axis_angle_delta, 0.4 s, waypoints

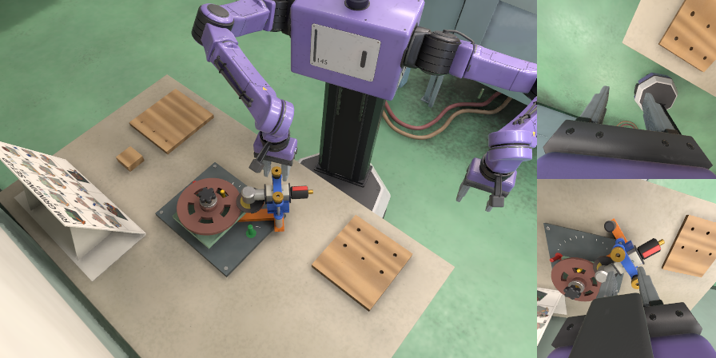R 538 -21 1046, 0 0 -100, -13 99 0, 38. L 401 451 1022, 0 0 -100, 1 -100 0, 59. Base. Camera 1121 276 1965, -50 -28 -82, -43 90 -4

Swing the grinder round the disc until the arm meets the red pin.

right position: -2.7 -1.4 -2.3; rotation: 0.00 0.00 1.00 48.3
base: 0.0 0.0 0.0
